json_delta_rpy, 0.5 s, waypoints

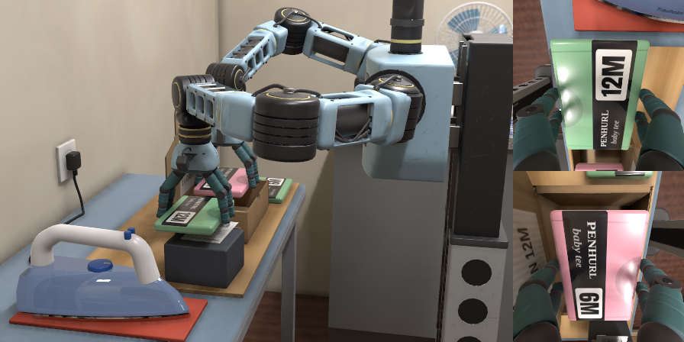R 423 -3 115, 0 0 -100, -100 0 0, 106, tips 19 -59 132, 19 62 131, -19 62 132, -19 -60 133. L 418 247 126, 0 0 -100, 100 0 0, 107, tips 19 62 131, 19 -61 132, -19 -61 132, -19 62 132. Base. Camera 55 1426 561, 20 -94 -28, -98 -21 0

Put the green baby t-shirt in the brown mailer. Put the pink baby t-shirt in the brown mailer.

{"right": {"position": {"x": 8.5, "y": 0.0, "z": -46.8}, "rotation": {"roll": 0.0, "pitch": -0.4, "yaw": 0.0}, "grip": 0.81, "thumb": {"thumb_x": 0.0, "thumb_y": 5.1, "thumb_z": 0.8}, "index": {"index_x": 0.0, "index_y": -6.9, "index_z": 2.0}, "middle": {"middle_x": 0.0, "middle_y": -6.0, "middle_z": 1.8}, "ring": {"ring_x": 0.0, "ring_y": 5.5, "ring_z": 1.6}}, "left": {"position": {"x": 0.0, "y": 0.0, "z": 0.2}, "grip": 0.83, "thumb": {"thumb_x": 0.0, "thumb_y": -2.1, "thumb_z": 0.6}, "index": {"index_x": 0.0, "index_y": 6.1, "index_z": 1.6}, "middle": {"middle_x": 0.0, "middle_y": 6.5, "middle_z": 1.7}, "ring": {"ring_x": 0.0, "ring_y": -8.5, "ring_z": 2.2}}}
